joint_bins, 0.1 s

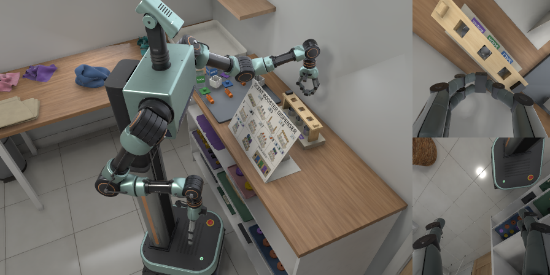R joints -40 8 135 0 -95 -80, 206 -279 40, 0 -11 -99, 9 99 -11, 126, tips 0 -75 146, 12 74 147, -12 74 147. L joints 45 29 63 23 -106 -30, 603 473 209, 7 -1 -100, -96 29 -7, 14, tips 0 15 145, 12 -16 146, -12 -16 146. Torso joints 830. Base. Camera 481 -996 1315, -19 68 -71, 97 22 -6

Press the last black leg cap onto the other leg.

128 128 128 128 128 128 255 128 128 128 128 128 128 128 128 128 128 128 128 128 128 128 1 128 128 128 128 128 128 128 128 128 128 128 128 128
